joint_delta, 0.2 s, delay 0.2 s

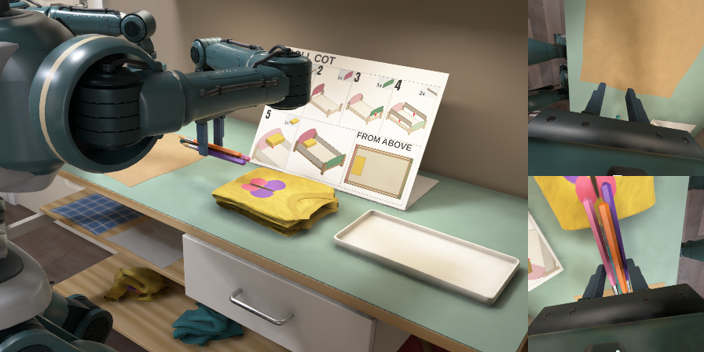R joints 87 13 -92 86 88 -87 -19, 459 3 93, -1 0 -100, -100 -5 1, 37. L joints 92 47 -91 111 91 -90 -26, 427 185 130, 0 0 -100, 100 0 0, 36. Torso joints 315. Base. Camera -382 -854 568, 70 58 -41, 65 -76 1

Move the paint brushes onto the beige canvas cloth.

R500500500499500500499492 L500500500499500500500500 B497566501
